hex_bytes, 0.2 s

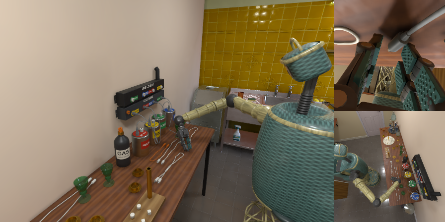R 168 770 1225, 27 74 -62, 92 0 40, 30. Base. Camera 804, 0 35 94, 100 -1 0

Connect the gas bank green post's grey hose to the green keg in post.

7E68037F9800800800BBC800800800
